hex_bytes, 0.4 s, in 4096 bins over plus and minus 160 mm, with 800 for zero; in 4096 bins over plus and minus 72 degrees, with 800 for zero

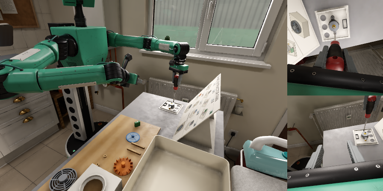R -38 291 720, 39 46 80, 90 -1 -44, 56. L 221 349 851, 0 100 0, -63 0 78, 33. Base. Camera 525, 1 47 88, 100 -3 0

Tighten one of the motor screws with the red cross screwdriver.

8008008008008008007CC8008027E78047FF79CFFA800800800
